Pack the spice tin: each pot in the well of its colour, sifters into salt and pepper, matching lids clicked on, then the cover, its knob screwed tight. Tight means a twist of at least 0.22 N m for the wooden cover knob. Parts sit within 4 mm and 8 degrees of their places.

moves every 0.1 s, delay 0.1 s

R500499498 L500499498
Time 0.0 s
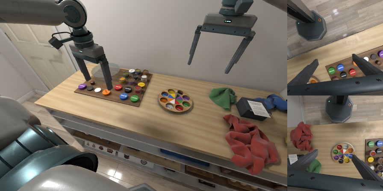C544 R566555349500600500413500550128e614518285 L449578351500600500413500550128e372503316 E529544

B501501503
B503505509
R500499499 L500499499 B505510519
B507516529
B510521538
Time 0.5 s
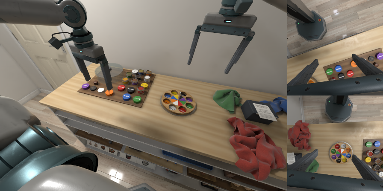C543 R565555349500600500413500550128e614518284 L449577351500600500413500550128e373503317 E529544

B512526546
B514530555
B515534562
B516537569
B517540574
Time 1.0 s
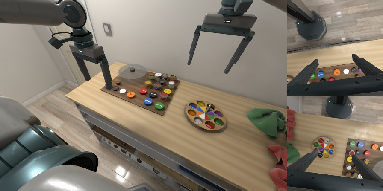C543 R565555349500600500413500550128e616518280 L449578351500600500413500550128e375503317 E529544

B518542579
B519544581
B519546584
B520547584
B520546584
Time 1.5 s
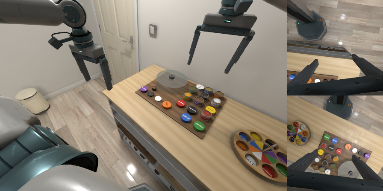C544 R565555349500600500413500550128e613518285 L449578351500600500413500550128e371503316 E529544

B519545583
B518543580
B518541576
B517538571
B516535565
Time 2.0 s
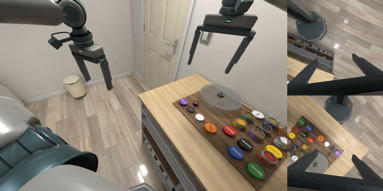C544 R566555349500600500413500550128e617518279 L450578351500600500413500550128e376503317 E529544

B514532558
B512528551
R501499497 B510523542
B509517533
B506512524
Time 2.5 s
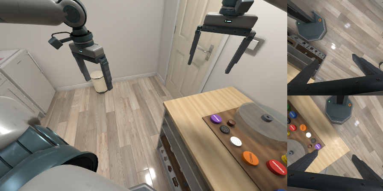C544 R566555348500600500413501550128e616518282 L450578351500600500413501550128e375503316 E529544

B504507514
hold
hold
hold
hold
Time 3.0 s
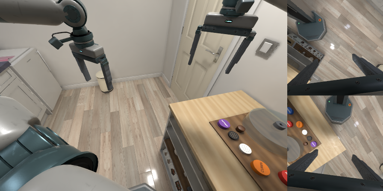C544 R566555349500600500413500550128e614518285 L450578351500600500413500550128e372503316 E529544

hold
hold
hold
hold
hold
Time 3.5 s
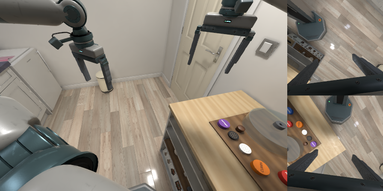C544 R566555349500600500413500550128e614518285 L450578351500600500413500550128e372503316 E529544

E489501
E467502
E435504
E403506
E374508
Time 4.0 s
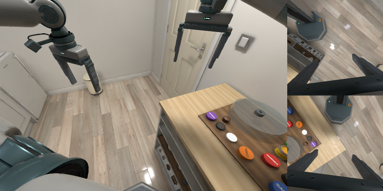C544 R546555358500600500407500536128e603518302 L431577342500600500406500535128e360503295 E520544

E354509
E342510
E341510
E350509
E369508
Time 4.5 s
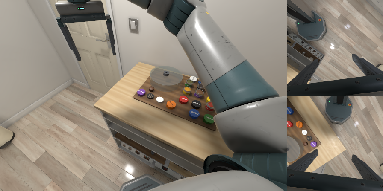C547 R443554354500600500408500460128e523517354 L372576262500600500408500460128e354502179 E476547

E396506
E430504
hold
hold
hold
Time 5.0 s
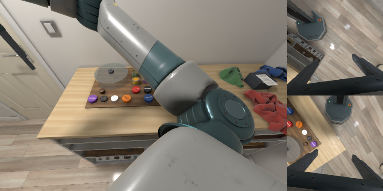C548 R395554317500600500434500425128e467516352 L370576203500600500435500424128e390501121 E451549

hold
hold
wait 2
R510503505500502500460e509497507
R520508510500504500460e520492515
R536514519500508500461e539485527
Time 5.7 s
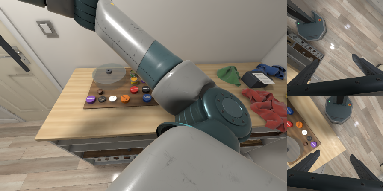C548 R394554315500600500436500424113e465516351 L371576201500600500436500423128e392501119 E449549

R548520526500512500500e554480534
R557524531499516500500e560487538
R561526533499518500500e560498539
R561527533499518500500e559509538
R561527533499518500500e557514535
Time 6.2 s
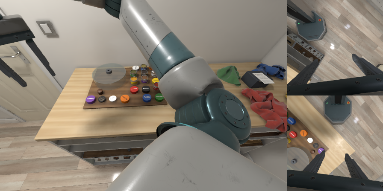C548 R410561324500600500424500435074e484510364 L371576201500600500436500423128e392501119 E449549

R561527533500518499500e559517533
R561528533500518499500e560519530
R562528534500518499500e561519526
R562528534499518499500e563521523
R561528533499518499500e565521520
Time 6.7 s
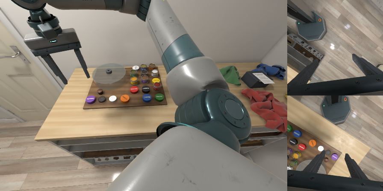C548 R433572337500600501411500455074e508516377 L371576201500600500436500423128e392502118 E449549

R561528533500518500500
R561528533500518500500
R561528533500518500500
R561528533500518499500
R560528533500518499500e568526501
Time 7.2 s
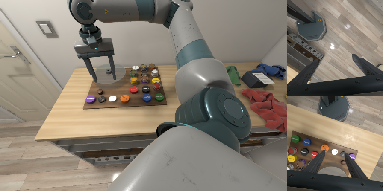C548 R459585352499600500402499481074e535525383 L370576201500600500436500423128e391502118 E449549

R560529532500518499500e567523496
R560529532500518499500
R560529532500518500500
R560529532500518500500
R560530532500518500500
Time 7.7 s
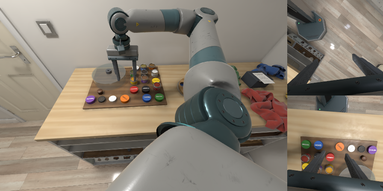C548 R482596364500600500400500505074e562535381 L370576201500600500436500423128e391501118 E449549

R560530532500518499500
R559531532501518499500
R559531532501518499500
R559532532501518499500
R558532531501518500500
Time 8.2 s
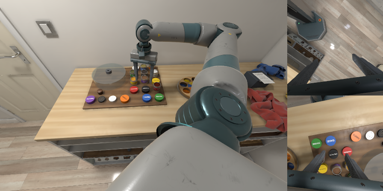C548 R504609377500600499404500529074e587546372 L370576201500600500436500423128e391501119 E449549

R553531529501517500500
R547529525501515500500
R536525518500512499500
R524520512500508499500
R514513507
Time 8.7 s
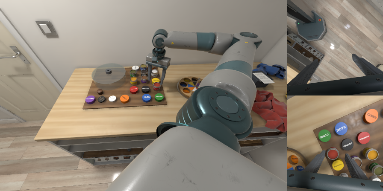C548 R523620387500600499412500548074e603551362 L370576201500600500436500423128e391501119 E449549

R506506503501502500500
hold
hold
hold
hold
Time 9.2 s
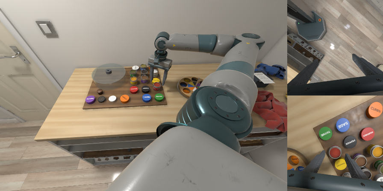C548 R525623388500600500414500550074e605551360 L370576201500600500436500423128e391501119 E449549

hold
hold
hold
R501498498
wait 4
R500509499
R500518499
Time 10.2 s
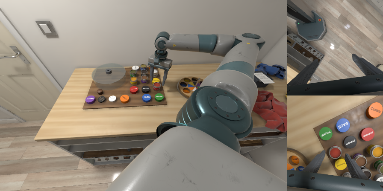C548 R525623388500600500414500550074e605551360 L370576201500600500436500423128e391501119 E449549

R500525499
R500525499
R500519499
hold
hold
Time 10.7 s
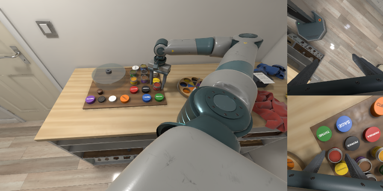C548 R525631388500600500414500550074e604551361 L370576201500600500436500423128e391501119 E449549

R501500499500500500460
R501499499500500500460
R501499499500500500460
R501499499500500500490
R502498499500500500490
R508494497500500500490
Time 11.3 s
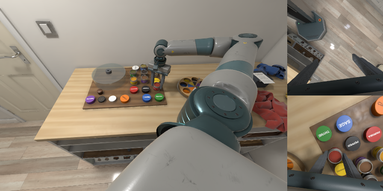C548 R525632388500600500414500550054e604552361 L370576201500600500436500423128e391501119 E449549

R518489496
R535485493e530506472
R551485490
R562487487500501500500
R568490486
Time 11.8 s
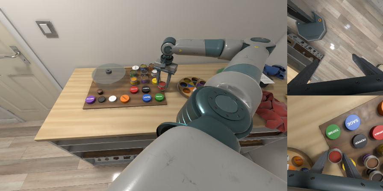C548 R536628386500600500414500550054e612553354 L370576201500600500436500423128e391501119 E449549

R570492486e543510443
R570493486
R570495486
R570496486e532505441
R570496486e529505440
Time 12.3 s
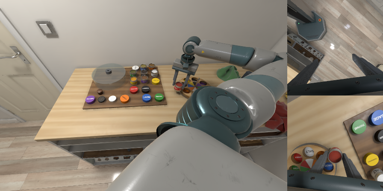C548 R560625381500600500414500551054e628556331 L370576201500600500436500423128e391501119 E449549

R571497486e525504441
R571498486e521503443
R569499486e517502447
R564500487
R556501488
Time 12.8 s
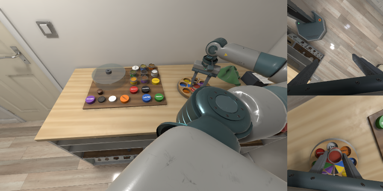C548 R589625376500600500414500551054e638558309 L370576201500600500436500423128e390501119 E449549

R543502491 L500500499
R530503494
R517502496
R509501498
hold
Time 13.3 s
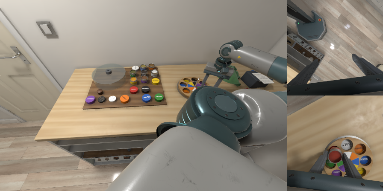C548 R603626373500600500414500551054e641557297 L370576201500600500436500423128e390501119 E449549

hold
hold
hold
R499505499e500506499
R499510499
R499515499
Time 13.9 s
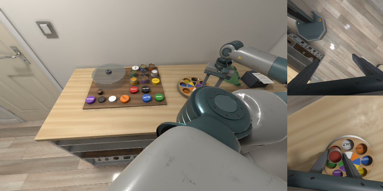C548 R604627373500600500414500551054e641557297 L370576201500600500436500423128e390501119 E449549

R500515499
R500515499
R500514500500500500520
R500510499
hold
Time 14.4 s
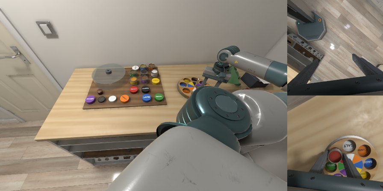C548 R604633373500600500414501551069e641559297 L370576201500600500436500423128e390501119 E449549

hold
R500498499
R500486499e501499497
R497474501e501495500
R481465506e498493514
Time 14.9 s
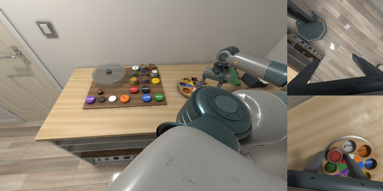C548 R604632373500600500414500551074e641560297 L370576201500600500436500423128e390501119 E449549

R462464512500501500496e494491531
R444471518e490492545
R435479522500501500500e485493555
R430487523e480495561
R428491523e475494565
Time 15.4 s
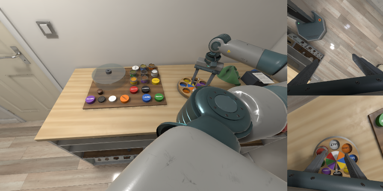C548 R587621379500600500415500552070e638557308 L370576201500600500436500423128e390501119 E449549

R427494523500501500500e471494566
R427496523e466496566
R427498523500501501500
R427499523
R427501523
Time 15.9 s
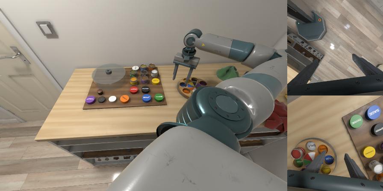C548 R559620388501600500415501553070e627555334 L370577201500600500436500423128e390502119 E449549

R426501523501501501500e451493559
R427502523
R427502523
R427503523
R428504523500501500500
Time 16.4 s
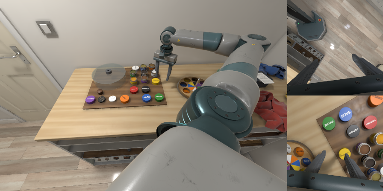C548 R531620398500600500416500554070e608551357 L370576201500600500436500423128e391501119 E449549

R432505521
R439506519
R453506514
R467505510501500501500
R481503505
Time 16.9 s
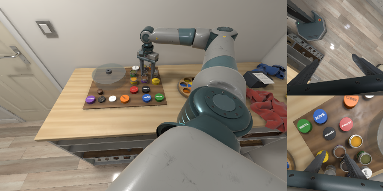C548 R507622406501600499416501555070e586549373 L370576201500600500436500423128e391501118 E449549

hold
hold
hold
hold
R501508499
R501517499
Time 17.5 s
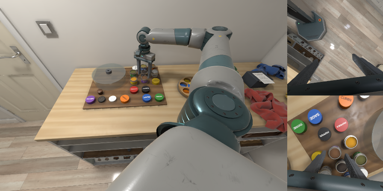C548 R503623407500600500416500554070e582550375 L370576201500600500436500423128e391501118 E449549

R502524499
R501525500
R501518500
hold
hold
